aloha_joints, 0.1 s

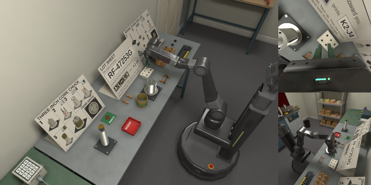R joints -10 36 40 -1 93 -48, 682 37 139, 19 1 -98, 83 -54 15, 20. Torso joints 185. Base. Camera 86 1146 1293, 33 -55 -76, -86 -52 0
[-0.173, 0.633, 0.701, -0.025, 1.619, -0.836, 0.18, 0.185, 0.000, 0.000, 0.000]

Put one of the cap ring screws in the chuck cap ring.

[-0.162, 0.704, 0.693, -0.010, 1.677, -1.070, 0.18, 0.185, 0.000, 0.000, 0.000]
